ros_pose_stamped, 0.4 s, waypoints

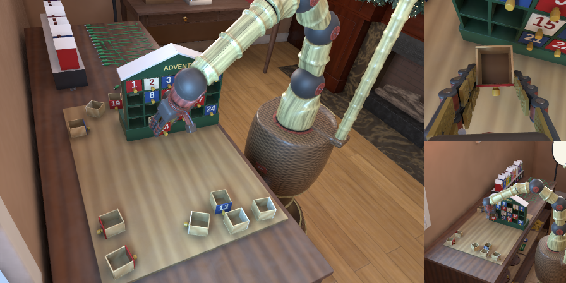R 597 -185 144, -10 -52 -85, -99 8 7, 49. Camera 1095 444 778, -58 -48 -65, -70 70 11
pose: {position: {x: 0.5974, y: -0.1854, z: 0.1441}, orientation: {x: 0.659, y: -0.700, z: 0.160, w: 0.226}}
gripper: {position: 0.0491}

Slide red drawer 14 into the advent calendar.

pose: {position: {x: 0.5816, y: -0.2233, z: 0.1479}, orientation: {x: 0.602, y: -0.739, z: 0.189, w: 0.235}}
gripper: {position: 0.0434}
